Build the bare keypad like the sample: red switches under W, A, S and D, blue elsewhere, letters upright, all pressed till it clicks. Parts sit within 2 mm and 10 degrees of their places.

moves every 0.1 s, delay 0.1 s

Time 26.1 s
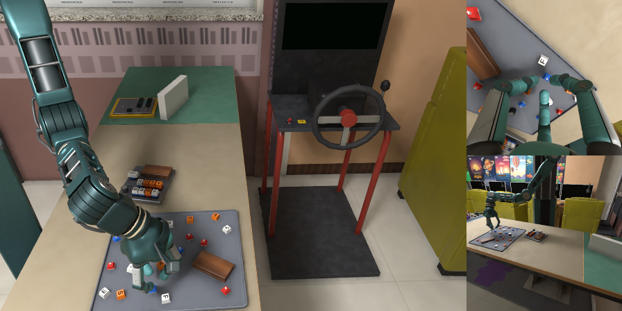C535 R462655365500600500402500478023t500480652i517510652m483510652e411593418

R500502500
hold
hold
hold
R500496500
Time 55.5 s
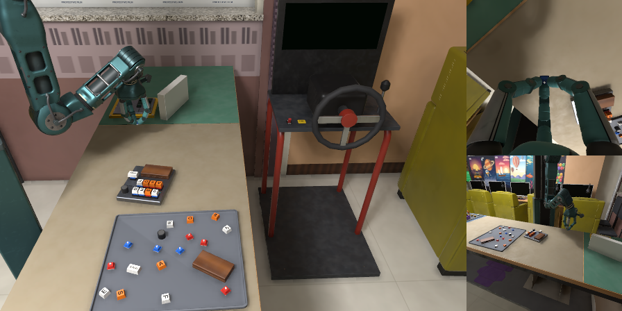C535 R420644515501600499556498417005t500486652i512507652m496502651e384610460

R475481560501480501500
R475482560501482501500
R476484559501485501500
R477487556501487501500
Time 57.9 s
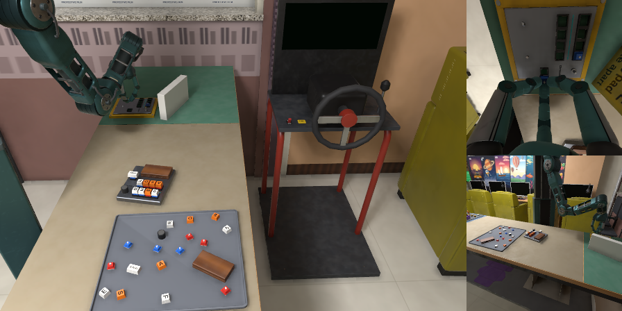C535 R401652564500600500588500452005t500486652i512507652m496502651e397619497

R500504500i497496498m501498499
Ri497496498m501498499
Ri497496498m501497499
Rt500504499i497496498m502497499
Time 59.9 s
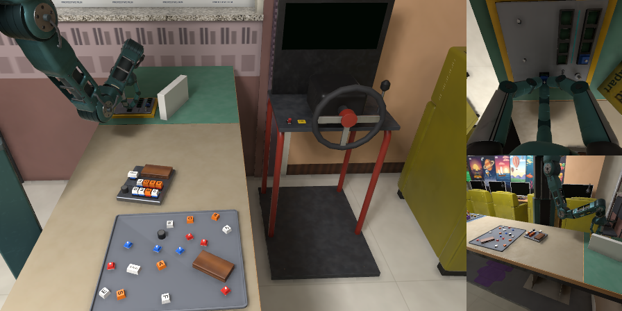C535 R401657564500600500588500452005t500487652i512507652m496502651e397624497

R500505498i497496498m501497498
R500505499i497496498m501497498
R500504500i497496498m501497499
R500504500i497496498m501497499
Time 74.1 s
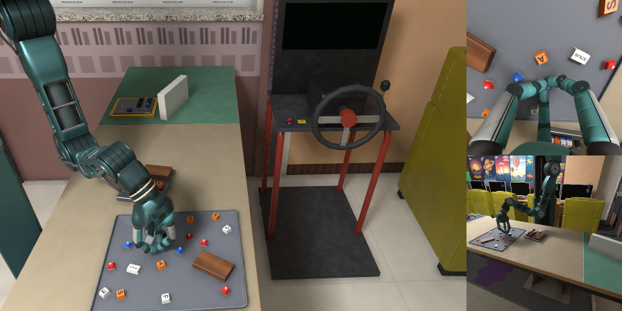C535 R459661392500600500408500538005t500496651i512507651m488507651e402629443

R498477518500496500500
R496477535500493500500
R492481550501490500500
R487488560501487500500
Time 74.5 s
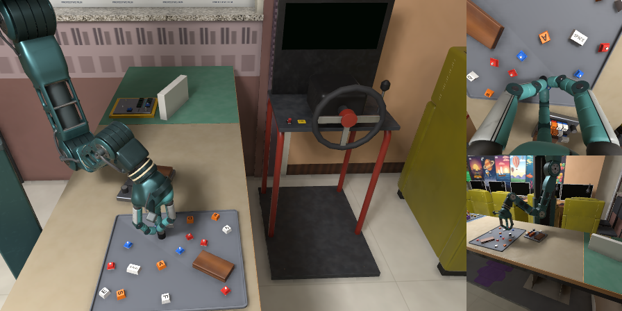C535 R458652402500600499405500532005t500496651i512507651m488507651e402629445

R483494564501486500500
R479498565501484501500
R477499565501483501500
R480500565501479500500
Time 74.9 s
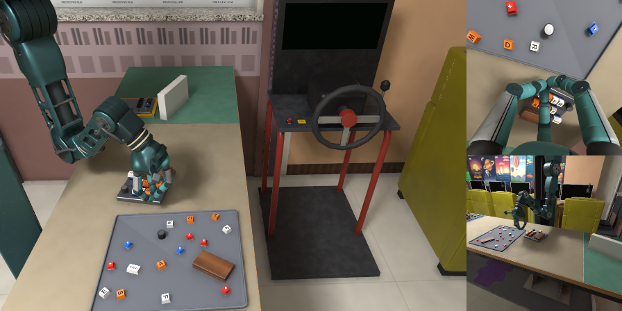C535 R452649427500600499401500511005t500496651i512507651m488507651e392632457

R486501566501475500500
R495501566501471500500
R501501567501468501500m503498499
R500501569501466501500
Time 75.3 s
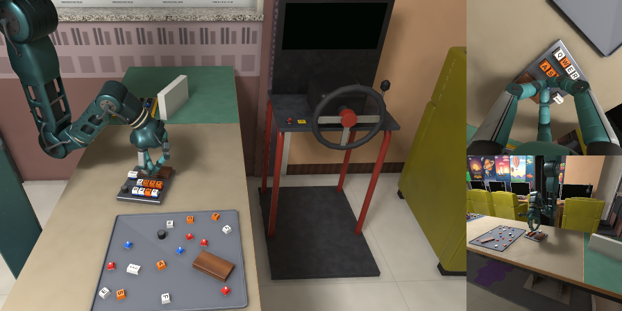C535 R447649454500600499403500476005t500496651i512507651m488507651e380633463

R495500569501466500500t500502499
R486500568501467500500
R479500566502468500500
R471501564502469500500m504498498
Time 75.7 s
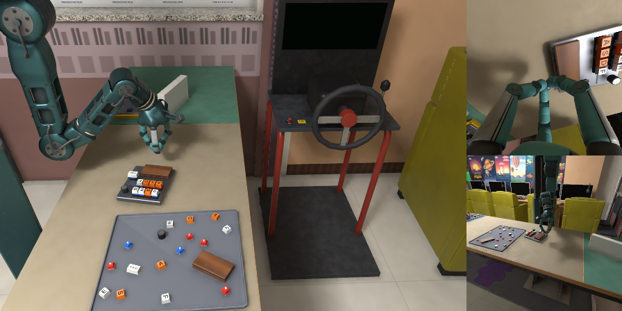C535 R444649481500600498424499435005t500496651i512507651m488507652e380633461

R466501561502470501500m504498498
R459500556501470501500m504498498
R454500551501471501500m504499498
R448501546501472501500
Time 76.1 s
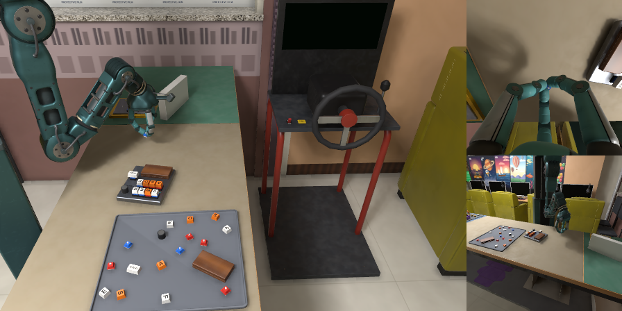C535 R430649505501600499458499409004t500496651i512507651m488507652e381633459

R446501543502473501500
R455500547502477501500
R468500555501481501500
R482500564501486501500i496499498
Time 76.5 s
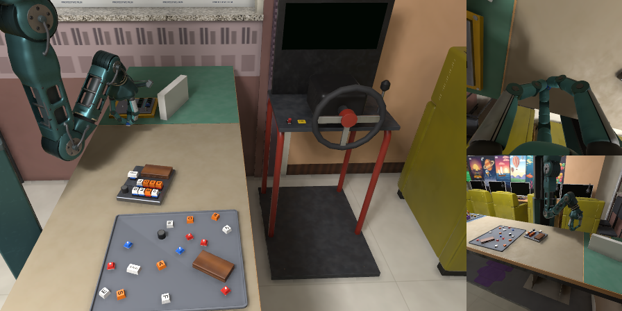C535 R411649524501600500491500400004t500496651i512507651m489507651e384633460

R492501569501490501500i496499498m504499499
R500500571501494501500i496499498m504499499
R505500570501496501500i496499498m504499498
R511501568i496499498m504499498
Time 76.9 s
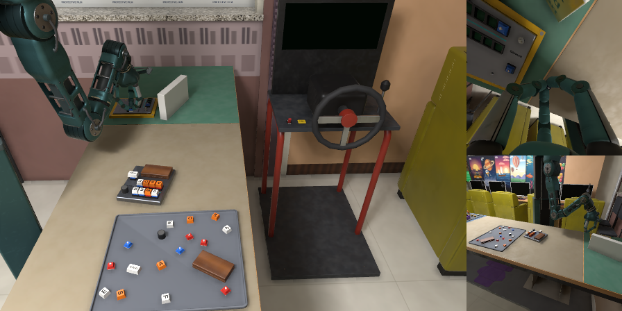C535 R408649551500600499504499400004t500496651i512507651m488507652e391631480

R514503564501500500500i496499498m504499498
R515505553i496499498m504499498
R514507540501501500500i496499498m504499498
R511509527i496499499m504499499
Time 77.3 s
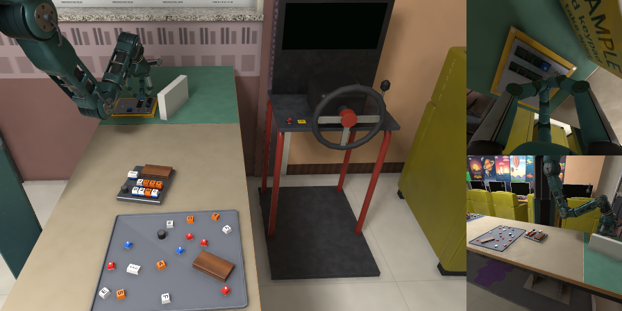C535 R414651574500600499505499400004t500496651i512507651m489507651e397623500

R509511519502502500500i496499499m504499499
R506511511i496499499m504499499
R503509504i496499498m504499498
R501506501i496499498m504499498
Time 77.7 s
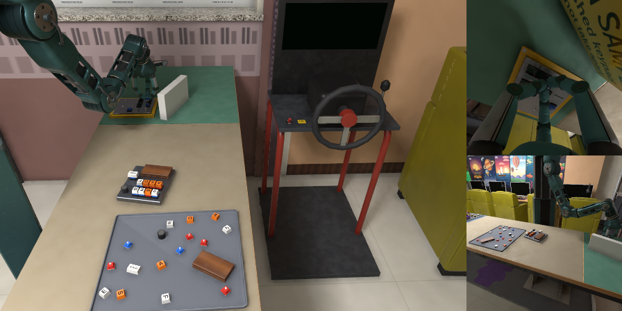C535 R417655581500600500503500400004t500496651i512507651m489507652e399620505

R500504500i496499498m504499498
Ri496499498m504499498
Ri496499498m504499498
R500501500i496499498m504499498
Ri496499498m504499498
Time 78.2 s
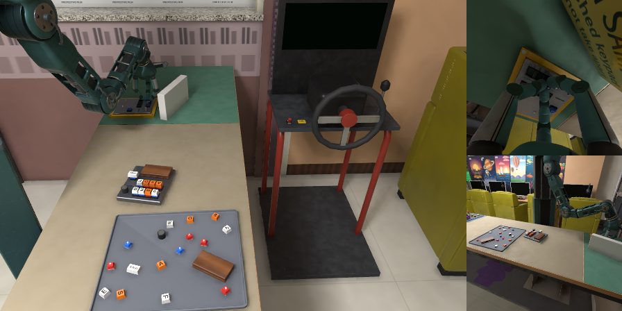C535 R417657581500600500503500400004t500496651i512507651m489507652e399620504

Ri496499498m504499498
Ri496499498m504499498
Ri496499498m504499498
Ri496499498m504499498
Ri496499499m504499499
R500502499500499500500i496499499m504499499
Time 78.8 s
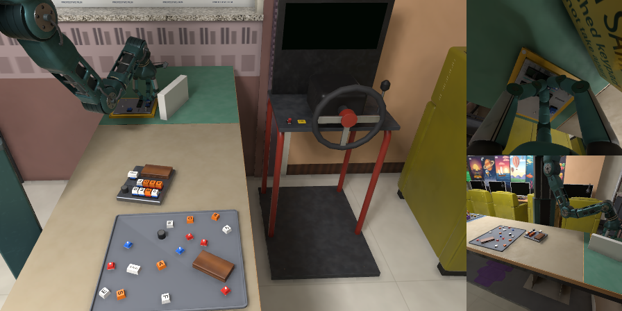C535 R417657581500600500503500400004t500496651i512507651m489507651e399620504

R500504499500498500500i496499498m504499498
R500505499i495499498m504499498
R500504500i496499498m504499498
R500504500i496499498m504499498
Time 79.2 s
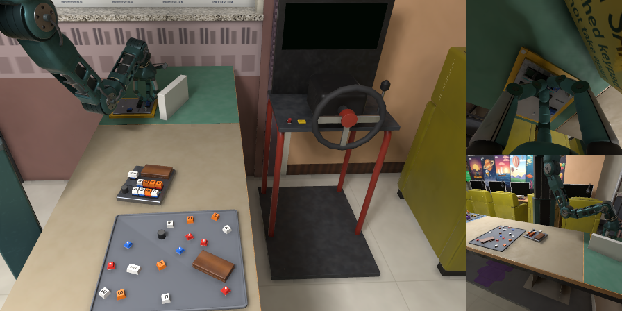C535 R417658581500600500505500400004t500496651i512507651m489507652e399621503

R500503500i496499498m504499498
R500502500i496499498m504499498
Ri496499498m504499498
Ri496499499m504499499
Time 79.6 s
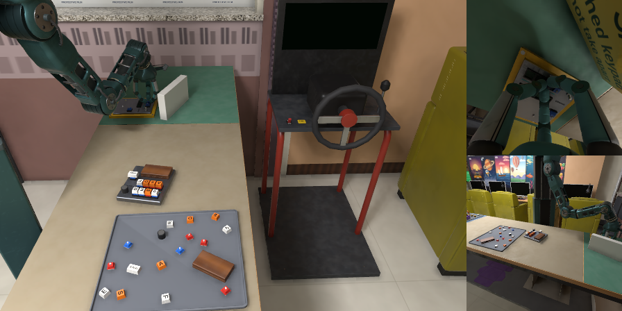C535 R417659581500600500505500400004t500496651i512507651m489507651e398621503

Ri496499499m504499499
Rt500501499i497499499m503500499
Rt500501500i499500500m501500500
Rt500499500i500500499m499500500
Ri501501500m499501500
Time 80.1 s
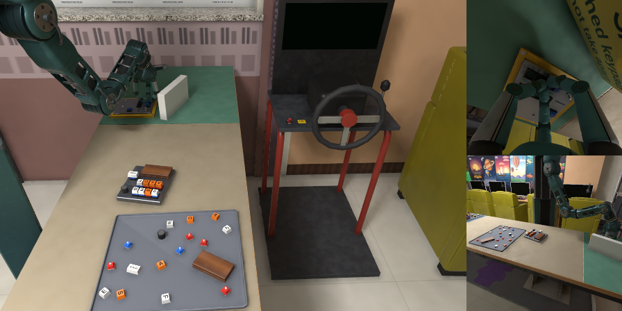C535 R417659581500600500505500400006t500496651i513508651m488507652e398621503

Rt500498500i502501500m498501500
Rt500497500i502501500m497502500
Rt500496500i504502500m496502500
Ri504502500m496503500
Rt500497500i502501500
R500500500t500493501i500500501m499500501
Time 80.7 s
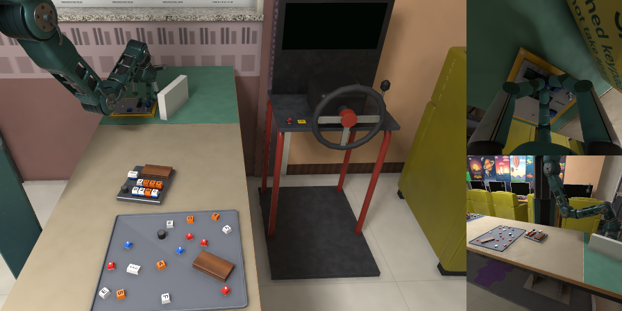C535 R417660581500600500505500400013t500492651i516509651m485509651e398621503

R500499500t500493501i498499501m501499501
R500495500t500494501m502499501
R500490500
R500489500
